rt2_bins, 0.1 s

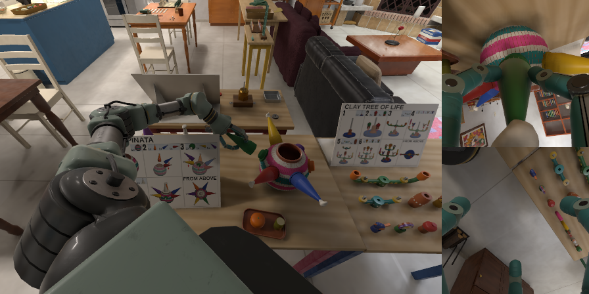R 592 -204 464, -1 0 -100, 91 -41 0, 110, tips 0 -63 147, 55 31 147, -54 31 147. L 537 367 170, 39 -63 -67, 77 63 -15, 36, tips 0 25 146, 23 -13 146, -23 -14 146. Base. Head 43 47. Camera 85 56 720, 50 46 -73, 68 -73 0

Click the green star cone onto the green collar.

0 128 128 128 128 128 128 57 128 128 128 128 128 128 128 128 128 130 123 126 123 126 128 218 128 128 128 128 128 128 128 128 128 128 128 128 128 128
